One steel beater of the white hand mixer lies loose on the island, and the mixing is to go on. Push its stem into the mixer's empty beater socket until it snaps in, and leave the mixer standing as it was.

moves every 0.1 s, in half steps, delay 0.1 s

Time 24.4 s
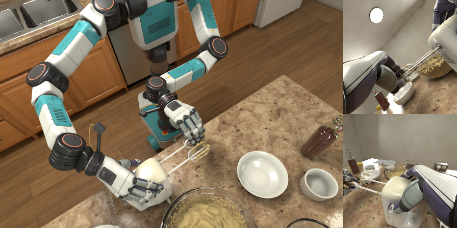C554 R474640300562575524556479420079t515502622i521598621m504594623r488592620l472592603e389616377 L505642328547562437467578553011t516467621i520439622m504441623r487444619l472442608e533642430

L490498497t500475489r501503499e497484490
R502500502 L490498497e497484490
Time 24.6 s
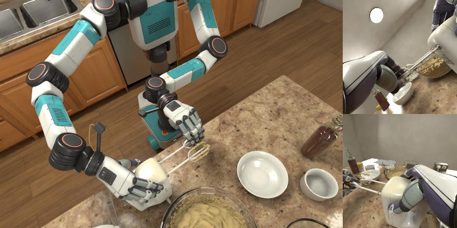C554 R474640300562575524556479420079t515502622i521598621m504594623r488592620l472592603e389616377 L505642327547562437467578553011t516467621i520439622m504441623r487444619l472442608e533641430

L488500497e495484490
R504500502 L486498495e495484490
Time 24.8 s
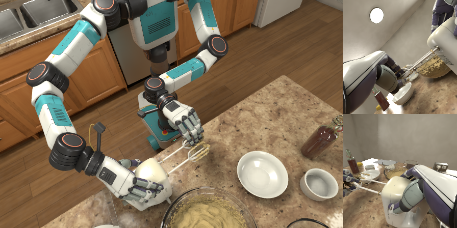C554 R474640300562575524556480420079t515502622i521598621m504594623r488592620l472592603e389616377 L504642327547562437467579552012t515467621i520439622m504441623r488444619l472442608e533640429

R504502504 L486498495e493484488
R506500504 L486500495e493484490
